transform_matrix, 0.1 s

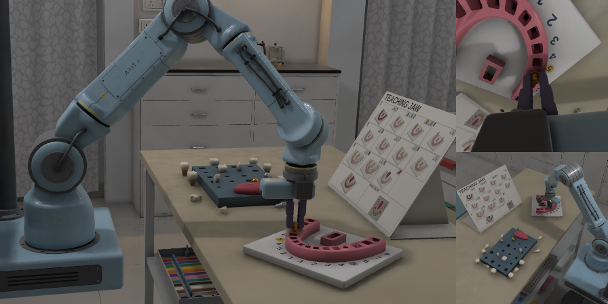R 522 -199 62, 0 -1 -100, -99 15 0, 11. Base. Camera 41 -1372 494, 26 94 -23, 96 -26 3
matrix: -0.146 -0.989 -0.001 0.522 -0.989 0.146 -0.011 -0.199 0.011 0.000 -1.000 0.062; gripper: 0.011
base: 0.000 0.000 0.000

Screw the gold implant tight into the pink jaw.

matrix: -0.578 -0.816 -0.006 0.521 -0.816 0.578 -0.009 -0.201 0.010 0.000 -1.000 0.063; gripper: 0.008
